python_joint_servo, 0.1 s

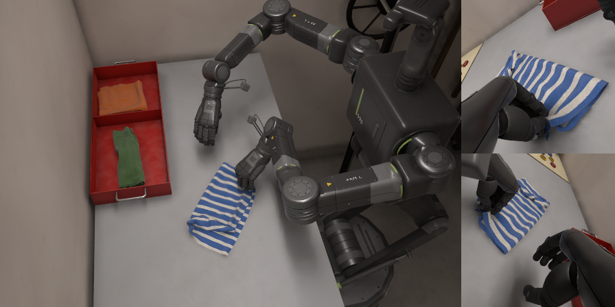R joints 91 58 -101 95 113 -44 -39, 496 -216 83, 2 5 -100, 44 90 6, 40, tips 15 19 124, 21 74 125, 4 74 125, -13 75 122, -28 77 109. L joints 82 1 -103 97 46 -101 125, 421 -54 22, 4 2 -100, -90 -44 -4, 0, tips 15 -43 124, 23 -55 127, 5 -43 122, -13 -50 122, -28 -52 110. Torso joints 311. Base. Camera 647 752 1234, -13 -60 -79, -98 21 0
right.servo_j([1.581, 1.004, -1.758, 1.656, 1.970, -0.768, -0.674])
right.gripper.move(0.040)
right.move_thumb(0.015, 0.019, 0.124)
right.move_index(0.021, 0.074, 0.125)
right.move_middle(0.004, 0.074, 0.125)
right.move_ring(-0.013, 0.075, 0.122)
right.move_little(-0.028, 0.077, 0.109)
left.servo_j([1.426, 0.011, -1.805, 1.700, 0.806, -1.766, 2.188])
left.gripper.move(0.000)
left.move_thumb(0.015, -0.043, 0.124)
left.move_index(0.023, -0.055, 0.127)
left.move_middle(0.005, -0.043, 0.122)
left.move_ring(-0.013, -0.050, 0.122)
left.move_little(-0.028, -0.052, 0.110)
torso.move(0.311)
base.move(0.000, 0.000, 0.000)

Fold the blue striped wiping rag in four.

right.move_middle(0.005, 0.074, 0.126)
left.servo_j([1.424, 0.007, -1.804, 1.703, 0.806, -1.771, 2.193])
left.gripper.move(0.031)
left.move_thumb(0.015, -0.020, 0.125)
left.move_index(0.022, -0.073, 0.127)
left.move_middle(0.004, -0.070, 0.127)
left.move_ring(-0.013, -0.070, 0.122)
left.move_little(-0.028, -0.072, 0.110)
